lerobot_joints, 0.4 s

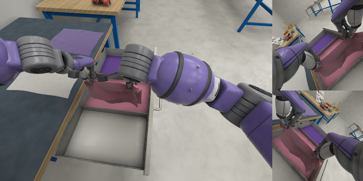R joints 86 15 -72 112 27 -96 67, 471 65 895, 0 0 -100, 98 22 0, 0, tips 14 40 125, 22 50 126, 4 50 125, -13 47 122. L joints 120 70 -109 126 48 -51 58, 476 221 894, 0 0 -100, -97 24 0, 0, tips 15 -39 125, 22 -51 126, 5 -50 125, -13 -47 122. Torso joints 408. Base. Head 6 54. Camera 167 7 1278, 58 6 -81, 10 -99 0
{"right_j1.pos": 85.7, "right_j2.pos": 15.3, "right_j3.pos": -72.2, "right_j4.pos": 112.4, "right_j5.pos": 27.2, "right_j6.pos": -96.0, "right_j7.pos": 67.3, "right_grip.pos": 0, "right_thumb_x.pos": 14.5, "right_thumb_y.pos": 40.0, "right_thumb_z.pos": 125.1, "right_index_x.pos": 22.0, "right_index_y.pos": 50.4, "right_index_z.pos": 125.7, "right_middle_x.pos": 3.6, "right_middle_y.pos": 50.2, "right_middle_z.pos": 125.3, "right_ring_x.pos": -12.9, "right_ring_y.pos": 46.9, "right_ring_z.pos": 121.7, "left_j1.pos": 119.9, "left_j2.pos": 70.3, "left_j3.pos": -109.0, "left_j4.pos": 126.0, "left_j5.pos": 48.4, "left_j6.pos": -51.4, "left_j7.pos": 57.8, "left_grip.pos": 0, "left_thumb_x.pos": 15.4, "left_thumb_y.pos": -39.5, "left_thumb_z.pos": 124.8, "left_index_x.pos": 21.8, "left_index_y.pos": -51.2, "left_index_z.pos": 125.9, "left_middle_x.pos": 4.7, "left_middle_y.pos": -49.9, "left_middle_z.pos": 125.4, "left_ring_x.pos": -12.5, "left_ring_y.pos": -47.1, "left_ring_z.pos": 122.0, "t1.pos": 407.9, "forward.pos": 0.0, "left.pos": 0.0, "turn_left.pos": 0.0, "pan.pos": 5.8, "tilt.pos": 54.4}

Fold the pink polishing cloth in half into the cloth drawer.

{"right_j1.pos": 84.1, "right_j2.pos": 15.6, "right_j3.pos": -73.4, "right_j4.pos": 113.4, "right_j5.pos": 25.6, "right_j6.pos": -95.8, "right_j7.pos": 68.2, "right_grip.pos": 0, "right_thumb_x.pos": 18.3, "right_thumb_y.pos": 70.7, "right_thumb_z.pos": 110.7, "right_index_x.pos": 18.7, "right_index_y.pos": 31.0, "right_index_z.pos": 116.3, "right_middle_x.pos": 4.7, "right_middle_y.pos": 41.6, "right_middle_z.pos": 120.6, "right_ring_x.pos": -12.9, "right_ring_y.pos": 46.9, "right_ring_z.pos": 121.7, "left_j1.pos": 117.8, "left_j2.pos": 71.1, "left_j3.pos": -109.4, "left_j4.pos": 127.1, "left_j5.pos": 45.4, "left_j6.pos": -50.8, "left_j7.pos": 59.4, "left_grip.pos": 0, "left_thumb_x.pos": 18.5, "left_thumb_y.pos": -70.1, "left_thumb_z.pos": 110.3, "left_index_x.pos": 19.1, "left_index_y.pos": -31.9, "left_index_z.pos": 116.5, "left_middle_x.pos": 5.0, "left_middle_y.pos": -41.1, "left_middle_z.pos": 120.5, "left_ring_x.pos": -12.5, "left_ring_y.pos": -47.0, "left_ring_z.pos": 122.0, "t1.pos": 407.9, "forward.pos": -0.1, "left.pos": -0.2, "turn_left.pos": 0.0, "pan.pos": 5.7, "tilt.pos": 54.4}
